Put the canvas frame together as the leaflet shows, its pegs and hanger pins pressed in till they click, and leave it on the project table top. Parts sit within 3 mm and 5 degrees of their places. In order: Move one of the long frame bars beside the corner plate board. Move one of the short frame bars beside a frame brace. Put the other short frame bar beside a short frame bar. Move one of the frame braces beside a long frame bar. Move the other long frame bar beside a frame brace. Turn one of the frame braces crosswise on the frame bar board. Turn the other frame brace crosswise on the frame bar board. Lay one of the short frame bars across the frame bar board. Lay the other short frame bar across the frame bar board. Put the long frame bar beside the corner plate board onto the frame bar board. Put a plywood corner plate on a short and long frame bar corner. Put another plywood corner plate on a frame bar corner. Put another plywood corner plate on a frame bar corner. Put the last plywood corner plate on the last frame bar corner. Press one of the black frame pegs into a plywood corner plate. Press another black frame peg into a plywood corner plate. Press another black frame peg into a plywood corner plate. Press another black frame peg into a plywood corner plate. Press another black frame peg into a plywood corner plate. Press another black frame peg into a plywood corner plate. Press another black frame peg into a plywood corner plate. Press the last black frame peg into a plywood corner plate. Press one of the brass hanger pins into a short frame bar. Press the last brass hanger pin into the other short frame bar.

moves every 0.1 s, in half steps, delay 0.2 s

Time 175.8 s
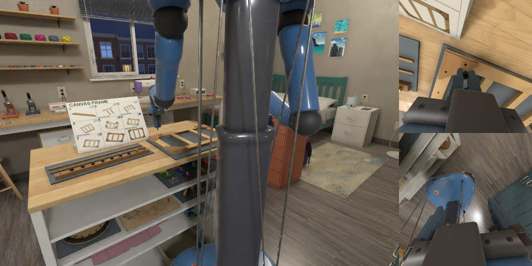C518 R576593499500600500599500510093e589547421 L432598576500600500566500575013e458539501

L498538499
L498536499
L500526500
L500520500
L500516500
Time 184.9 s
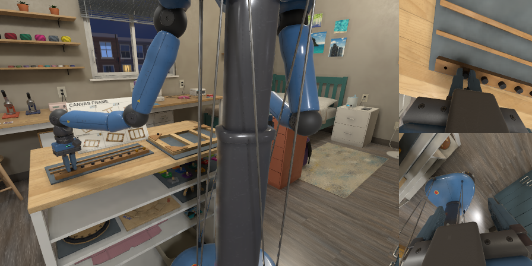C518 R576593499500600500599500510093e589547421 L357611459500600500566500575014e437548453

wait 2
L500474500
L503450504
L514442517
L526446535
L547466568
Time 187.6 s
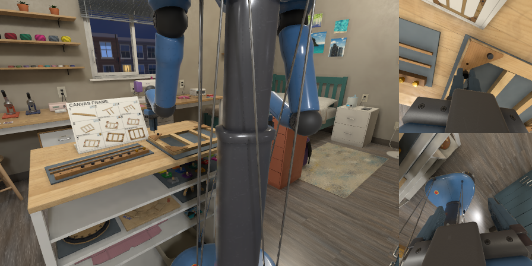C518 R576593499500600500599500510093e589547421 L430597561500600499566501575013e460547487

hold
L498518499
L498538499
L498538499
L498526499
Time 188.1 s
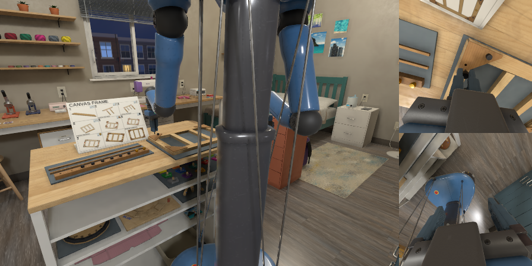C518 R576593499500600500599500510093e589547421 L430600561500600499566500575013e460547487

L499516497
L499510497
hold
L500502500
L501506498
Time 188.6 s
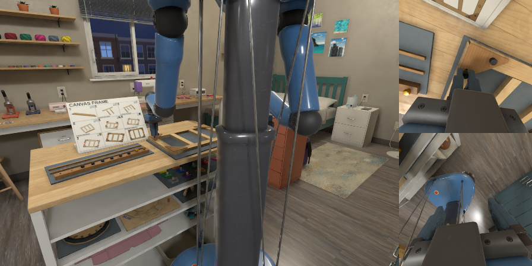C518 R576593499500600500599500510093e589547421 L430606561500600500566500575013e460547487

L501512498
L500514500
L500514500
hold
hold
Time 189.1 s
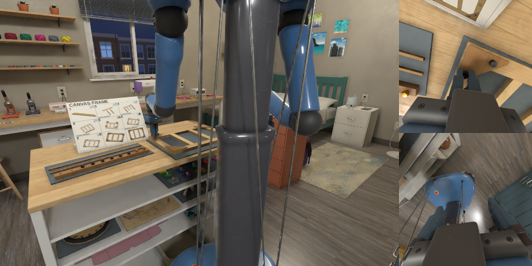C518 R576593499500600500599500510093e589547421 L430608561500600500566500575013e460547487

hold
L499514497
L500524496
L501528494
L502534492
hold
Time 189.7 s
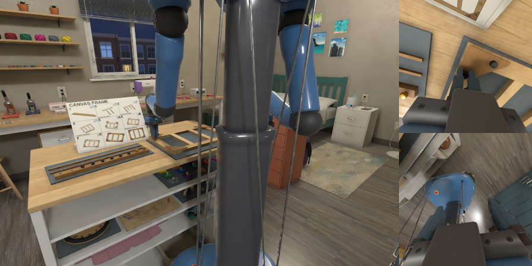C518 R576593498500600500599500510093e589547421 L430609561500600500566500575013e460547487

L501524494
L499512497
L498500499498500499510
L498496499
hold
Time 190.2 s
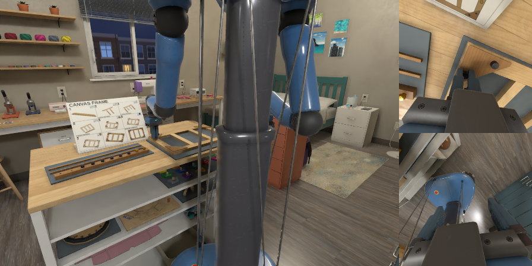C518 R576593498500600500599500510093e589547421 L430610560499600501566500575013e460547486

hold
hold
hold
hold
hold
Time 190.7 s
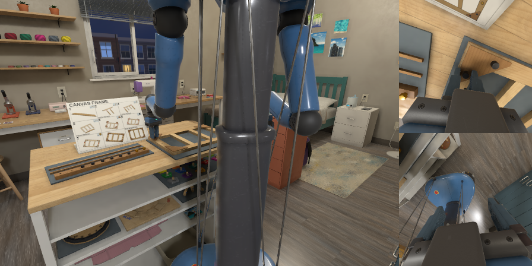C518 R576592499500600500599500510093e589547421 L430609560500600500566500575023e460547486

L500476500
L497454494
L477458467
L457474434
L440486411
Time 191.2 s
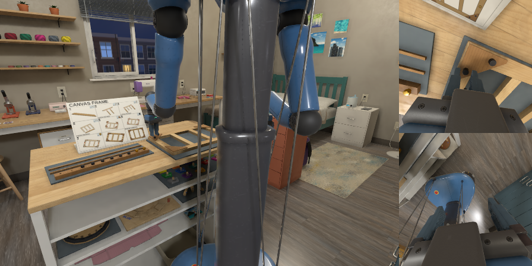C518 R575593499500600500599500510093e589547421 L429604560500600500566500575023e460548486

L431494397
L427498393
L429498394
L429498394
L429498394
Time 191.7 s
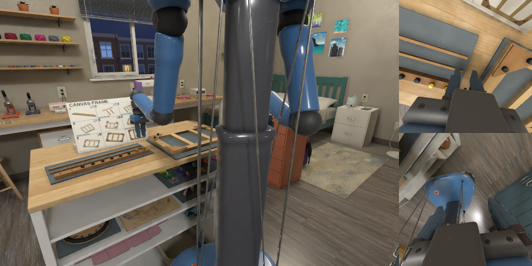C518 R575593499500600500599500510093e589547421 L413600536500600501566499575023e459552471

L429498394
L429496394
L427496393
L427498393
L428498395
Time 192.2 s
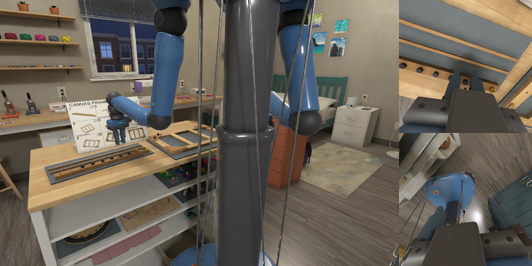C518 R576593499500600500599500510093e589547421 L393599507500600501566499575023e458554461

L428498395
L429498398
L433498403
L448496425
L466498451
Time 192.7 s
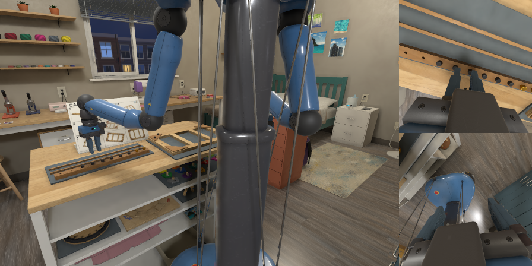C518 R576593499500600500599500510093e589547421 L374599478500600501566499575023e449553456

L483500477
L494498494
hold
hold
L500518500
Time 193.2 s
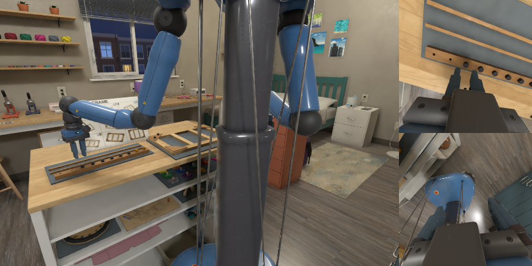C518 R575593499500600500599500510093e589547421 L365598466500600501566500575023e444551454

L500536500
L500544500
L500542500
L500536500
L500526500
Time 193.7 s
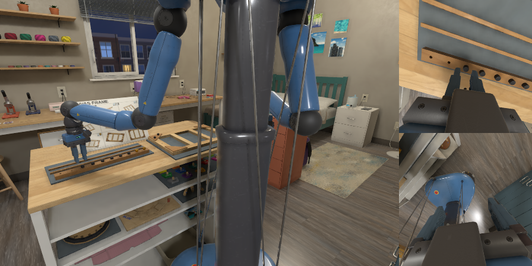C518 R575593499500600500599500510093e589547421 L365605467500600500566500575023e444551454

L500514500
hold
hold
L500498500500498500477
hold
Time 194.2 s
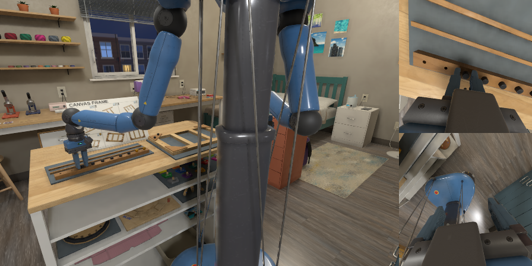C518 R575593499500600500599500510093e589547421 L365611467500600500566500575023e444551454

hold
L500500500
hold
hold
hold
